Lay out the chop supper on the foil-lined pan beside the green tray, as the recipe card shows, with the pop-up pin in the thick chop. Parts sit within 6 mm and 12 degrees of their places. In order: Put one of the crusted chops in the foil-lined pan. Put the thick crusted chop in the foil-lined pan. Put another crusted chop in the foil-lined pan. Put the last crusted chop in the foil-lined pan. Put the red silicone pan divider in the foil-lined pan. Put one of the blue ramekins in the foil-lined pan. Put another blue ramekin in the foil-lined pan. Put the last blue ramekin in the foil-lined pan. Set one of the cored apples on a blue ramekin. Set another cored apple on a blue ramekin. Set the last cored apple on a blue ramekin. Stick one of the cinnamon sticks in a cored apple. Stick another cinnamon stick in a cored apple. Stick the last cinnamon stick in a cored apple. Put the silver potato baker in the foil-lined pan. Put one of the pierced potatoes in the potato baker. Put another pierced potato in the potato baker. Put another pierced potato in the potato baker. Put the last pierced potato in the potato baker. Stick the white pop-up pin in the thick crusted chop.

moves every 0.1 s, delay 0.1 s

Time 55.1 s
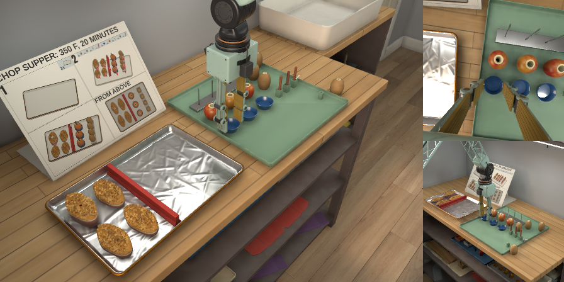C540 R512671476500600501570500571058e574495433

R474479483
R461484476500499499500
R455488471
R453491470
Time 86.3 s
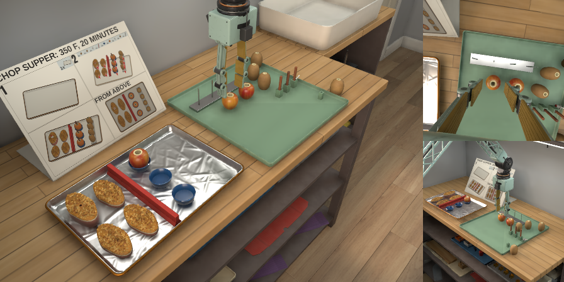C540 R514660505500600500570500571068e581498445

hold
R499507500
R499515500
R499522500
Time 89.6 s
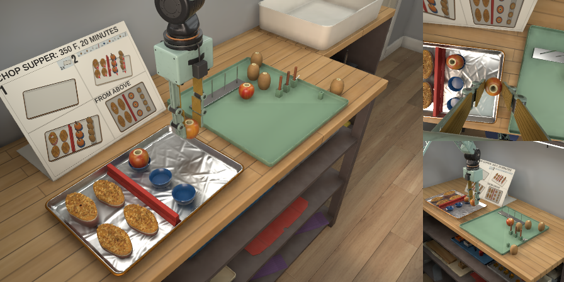C540 R482657451501600501568499573051e563495414

R473496453
R474497455499499500500
R475500458499499500500
R479502464
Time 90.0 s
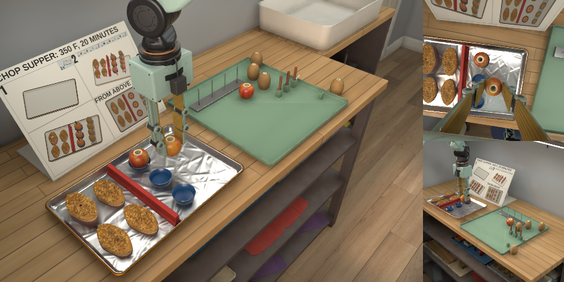C540 R471656432501600501567499574051e557496403

R484505472499499501500
R491508485
R497510495
hold
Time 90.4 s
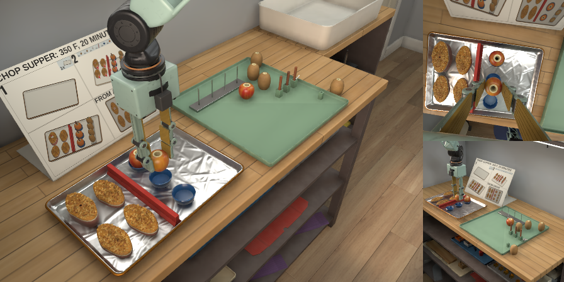C540 R465658422501600501567498575051e552499396

hold
R500499500
hold
hold
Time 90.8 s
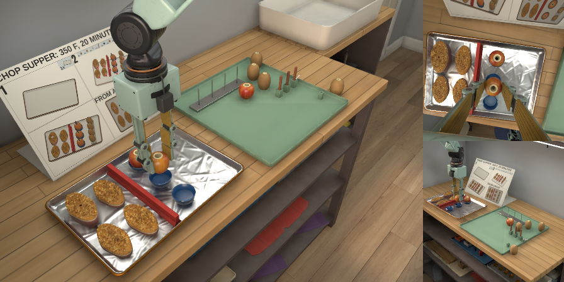C540 R465660422500600500567500574051e552500397

hold
R501507500
R501514500
R500520500
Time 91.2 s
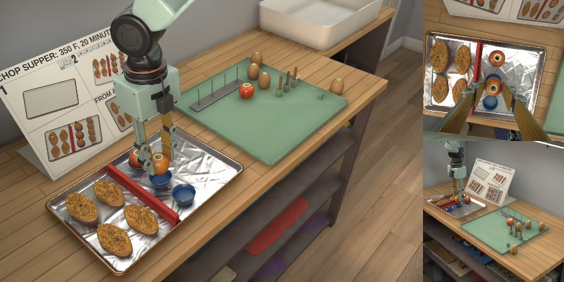C540 R465661422501600500567500575051e552500397

R500518500500500501500
R500514500
R500510500
R500505500
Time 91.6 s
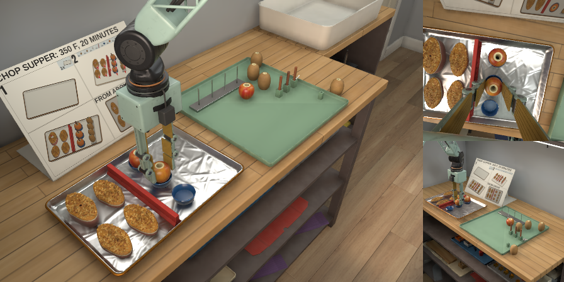C540 R465668422500600500567500575051e549504398

hold
hold
R500500500500500500516
hold
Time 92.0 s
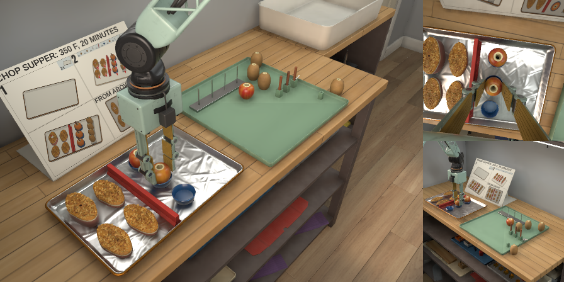C540 R465669422500600500567500575051e549504398

hold
hold
R500499500
R500491500
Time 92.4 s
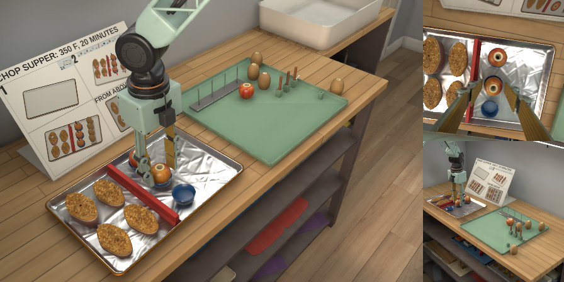C540 R465669422500600500567500575068e549505398

R501481502
R507470510
R514467521500501500500
R521472533
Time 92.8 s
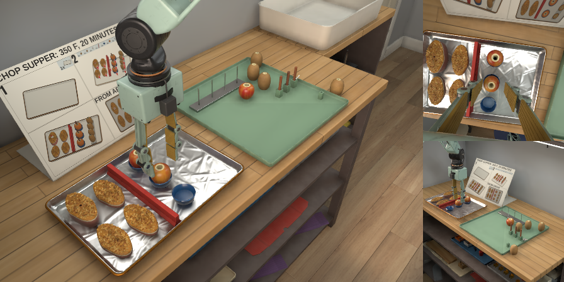C540 R467661425499600501567500575068e552500398

R526481542
R529490547
R530494548500501499500
R530497548
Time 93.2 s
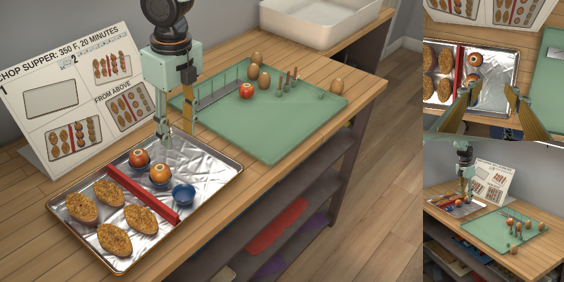C540 R478653442499600500567501574068e561493406

R530500548
R531501548500501499500
R530501548
R530501548501501499500
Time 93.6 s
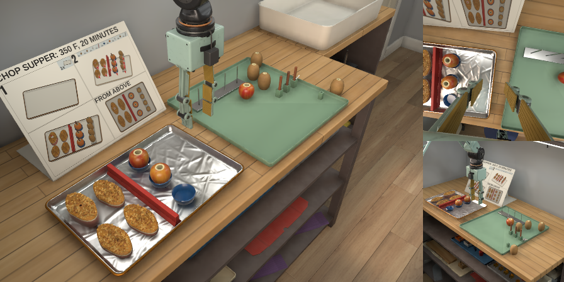C540 R491653461499600499568502573068e569491418

R530500547
R530500548
R530500548501501499500
R530500548
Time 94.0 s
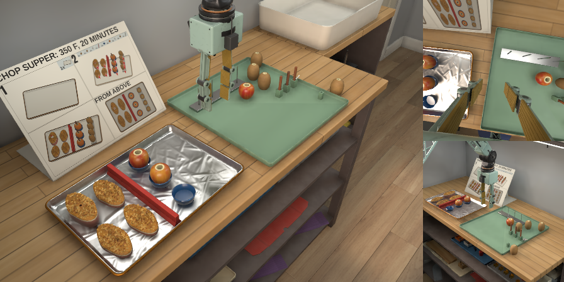C540 R503653481499600499569502573068e576491429

R530501548
R530502548502501499500
R530503547
R529503545
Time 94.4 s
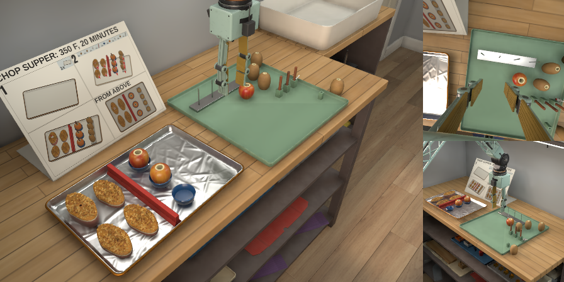C540 R516654501499600499570501572068e583492441

R527504543
R522507535501501499500
R517510526
R509512515
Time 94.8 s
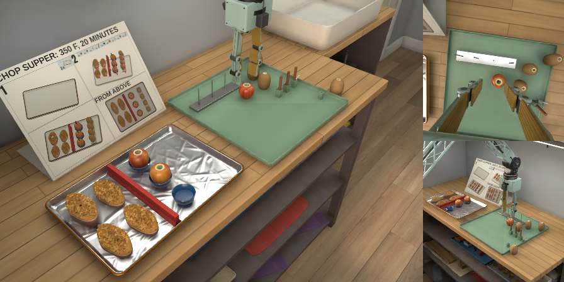C540 R526656517500600499570501571068e589496451

R503512505
R500507500
hold
hold
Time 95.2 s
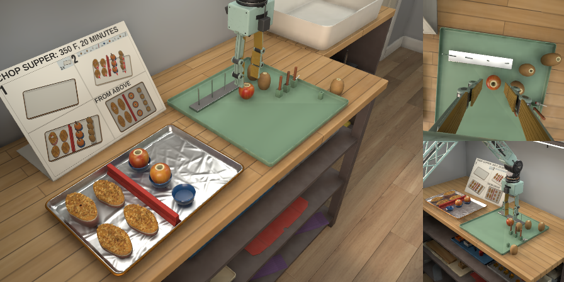C540 R528660520500600499570500571068e589499454

hold
R500508500
R500515500
R500522500
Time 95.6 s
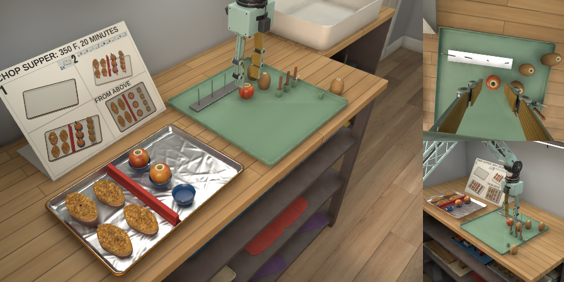C540 R528661519500600500570500571068e589499454

R500522499
R500517499
R500511500
R500505500
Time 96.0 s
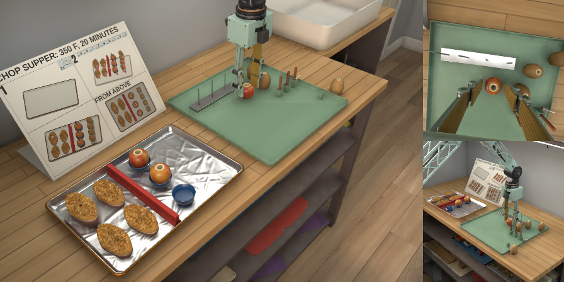C540 R528669519500600500570500571068e586503457

hold
hold
hold
R500500500500500500478
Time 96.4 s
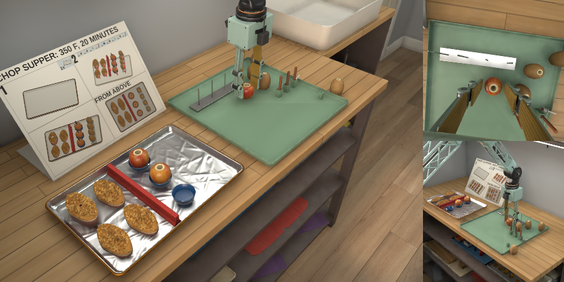C540 R528670519500600500570500571068e586504457

hold
hold
hold
hold
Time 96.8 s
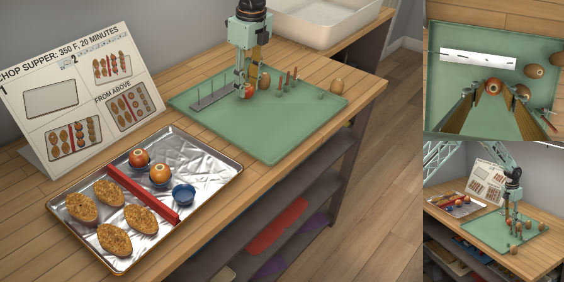C540 R528670519500600500570500571052e586504457

hold
R500499499
R499493497
R496486491
R491484477
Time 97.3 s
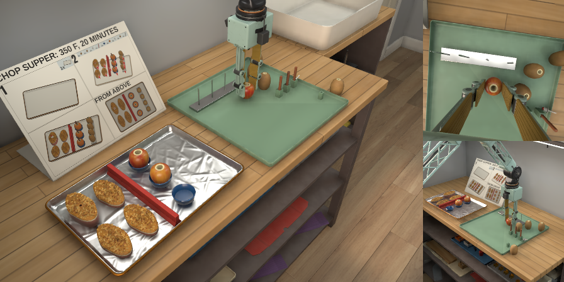C540 R528669519500600500571500571051e586503456

R485487463500499500500
R481490454
R479491450
R478493448
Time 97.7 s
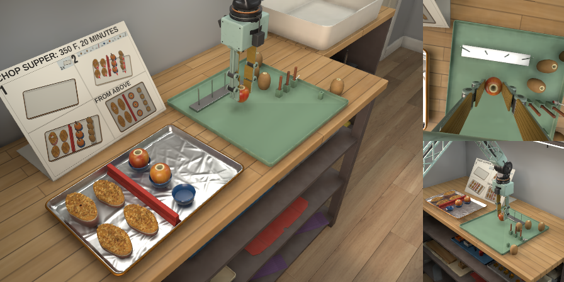C540 R521663503500600501570499571051e584497447

R478494448498499500500
R478494449
R479494449
R479495449499499500500
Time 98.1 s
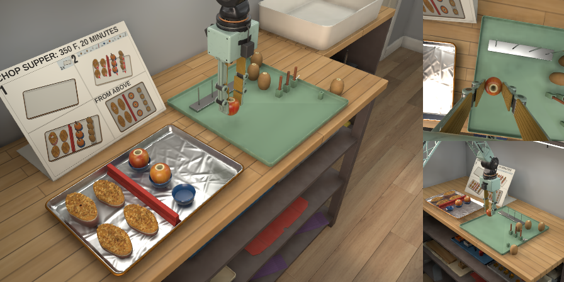C540 R512661482500600501569499572051e579492434

R478495449
R478494448
R479496448498499500500
R479495448
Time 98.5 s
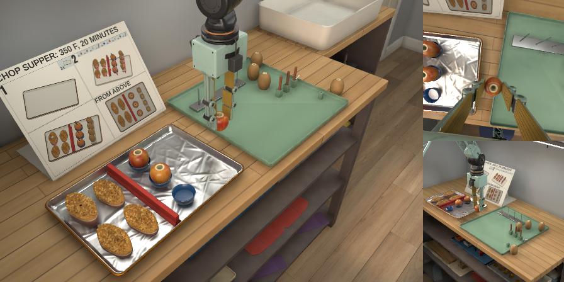C540 R503659460500600502569499573051e574488421

R478496449
R478496448
R478496448
R479496448499499500500
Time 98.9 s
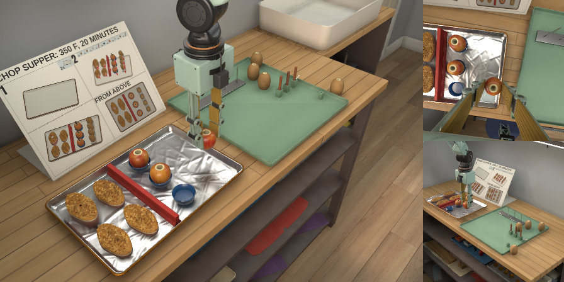C540 R494657439500600501568499573051e569487408

R479497449
R479499451498499501500
R480500454498499501500
R483502462
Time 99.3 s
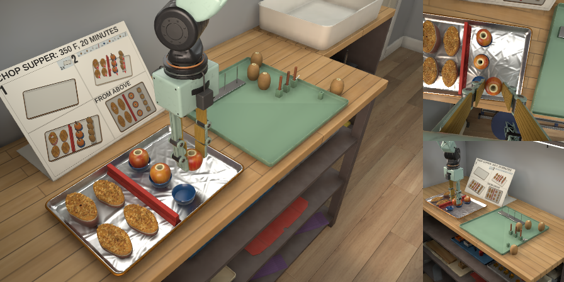C540 R485656418501600501567499574051e564487395

R487505470
R493509483
R498511494
hold
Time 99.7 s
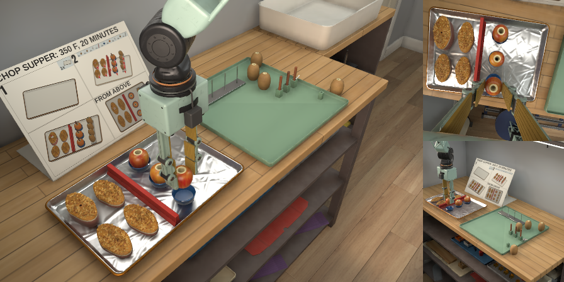C540 R481659408500600501567499574051e560489388

hold
hold
R500500500
hold
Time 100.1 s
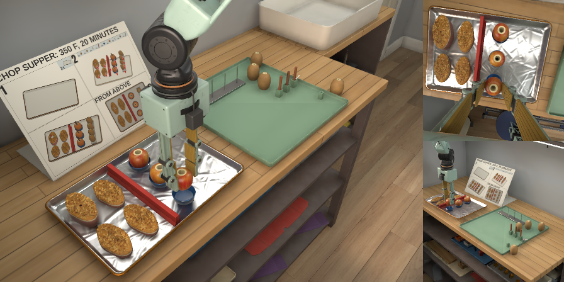C540 R481660408500600500567500574051e560489389

hold
R500507500
R500514500
R500520501
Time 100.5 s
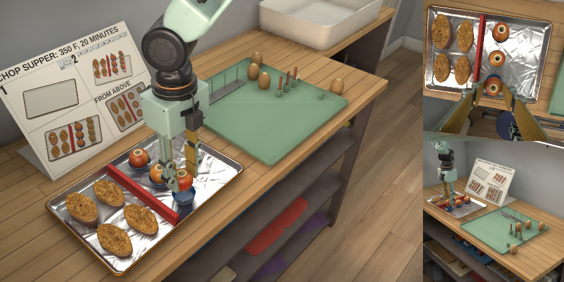C540 R481662408500600500567500574051e559490389

R500518500
R500515500
R500511500
hold
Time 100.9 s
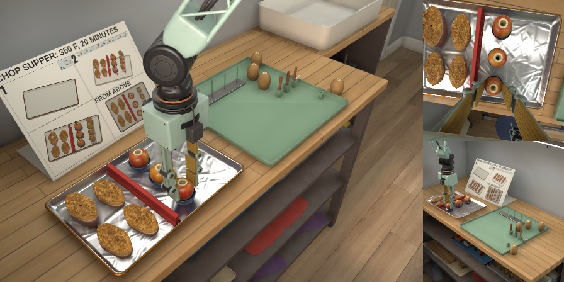C540 R481669408500600500567500574051e555494390

R500501500
hold
hold
R500501500500500500510
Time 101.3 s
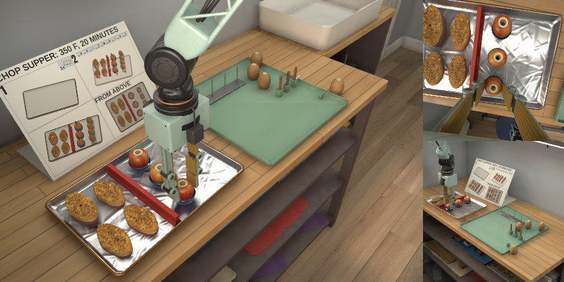C540 R481669408500600500567500574051e555495390

hold
hold
hold
R500495500
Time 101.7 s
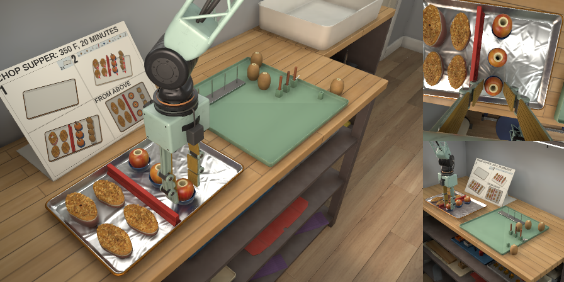C540 R481670408500600500567500574062e555495390

R500486500
R502474504
R506465510
R514466521
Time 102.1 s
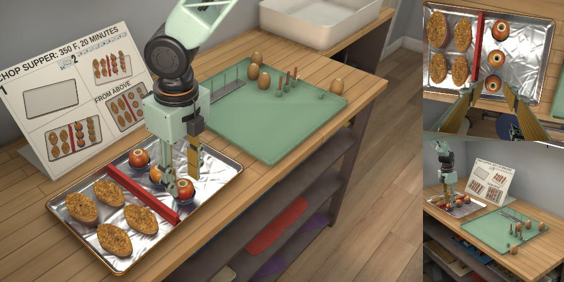C540 R481662409499600500567500574062e558491390

R522474533
R528484542
R530490546500501499500
R530493547
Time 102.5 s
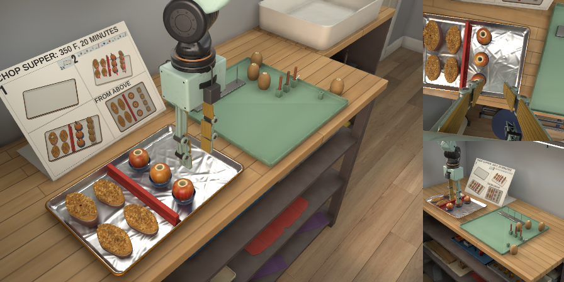C540 R491653423499600500567501574062e568483396

R531496547
R531498547
R531498547
R531497547501501499500
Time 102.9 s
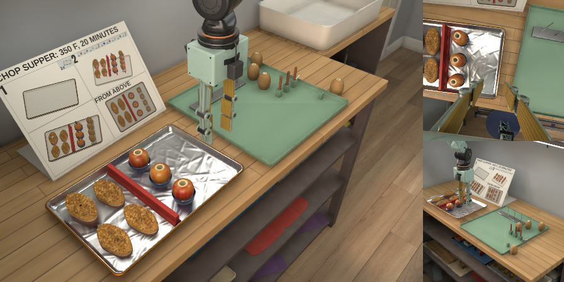C540 R503651442499600499568501574062e576480407

R531497547
R530497546
R530498546
R530498547501501498500
